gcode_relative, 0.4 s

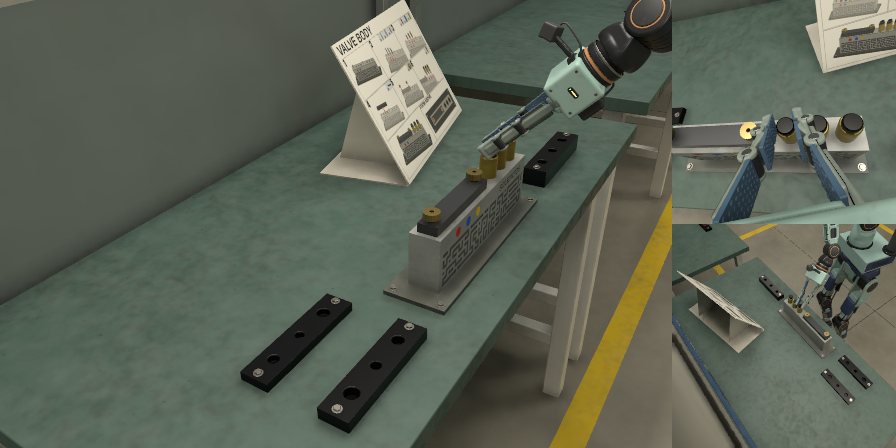R 500 216 998, 65 30 -70, 42 -91 0, 23. Base. Camera -36 1015 1410, 66 -56 -51, -67 -74 -5

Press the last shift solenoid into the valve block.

G91 G1 X-0.4 Y-0.4 Z-10.1 A0.0 B0.0 C0.0 S11.7
